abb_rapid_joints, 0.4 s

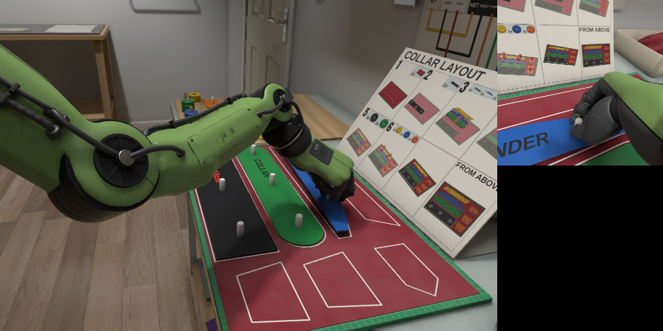R joints 21 38 70 -68 94, 557 -566 43, 42 -2 -91, -4 -100 0, 4, tips 15 36 124, 24 54 125, 6 56 125, -10 43 56. Torso joints 712. Base. Camera -61 -637 397, 83 32 -45, 38 -93 3
MoveAbsJ [20.6,38.2,70.0,-67.9,94.0], vmax, fine, tool0;
g_MoveTo 3.6;
Set_thumb [15.2,36.4,124.4];
Set_index [23.6,54.0,125.2];
Set_middle [6.1,56.1,124.6];
Set_ring [-10.2,42.9,56.0];
Set_torso [711.8];
Set_base [0.0,0.0,0.0];

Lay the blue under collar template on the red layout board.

MoveAbsJ [20.6,37.9,69.4,-67.2,94.3], vmax, fine, tool0;
g_MoveTo 0.0;
Set_thumb [17.5,48.4,120.4];
Set_index [22.8,51.4,124.2];
Set_middle [5.8,47.8,120.8];
Set_ring [-10.2,43.0,56.0];
